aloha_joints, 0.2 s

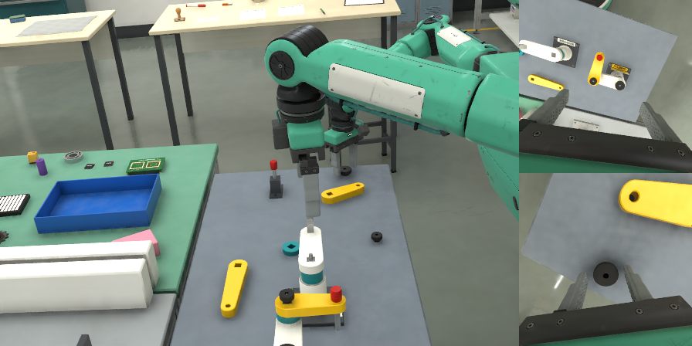R joints 95 89 -109 124 -98 78 -92, 403 -454 23, 0 1 -100, 79 61 1, 56. L joints 141 43 -121 89 -55 98 -142, 567 298 400, 0 0 -100, 0 100 0, 110. Torso joints 577. Base. Camera 630 1148 888, 1 -88 -47, -99 4 -10
[2.465, 0.758, -2.114, 1.560, -0.964, 1.712, -2.470, 1.00, 1.659, 1.559, -1.909, 2.165, -1.708, 1.353, -1.607, 0.51, 0.577, 0.000, 0.000, 0.000]

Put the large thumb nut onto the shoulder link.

[2.465, 0.758, -2.114, 1.561, -0.964, 1.712, -2.470, 1.00, 1.644, 1.554, -1.916, 2.166, -1.729, 1.335, -1.597, 0.51, 0.577, 0.000, 0.000, 0.000]
